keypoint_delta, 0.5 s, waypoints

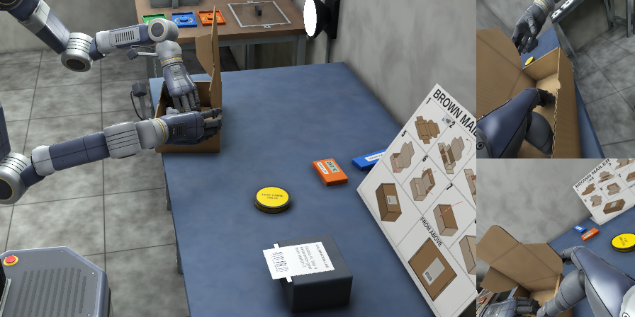R -104 675 1216, 10 26 96, 99 0 -10, 96, tips 15 -12 123, 20 107 124, 4 106 125, -13 107 122, -27 101 104. L -168 803 1424, 2 100 -2, -41 3 91, 96, tips 16 10 122, 21 -106 124, 4 -106 125, -12 -107 122, -28 -105 102. Base. Camera 1638, 0 55 83, 100 0 0

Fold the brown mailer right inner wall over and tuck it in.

R450501544500500499500500500t500500500i502498500m500500500r500499500l499503498 L500505499498499502498501502t500498500i500499500m500502500r501500500l500500500 B500500500
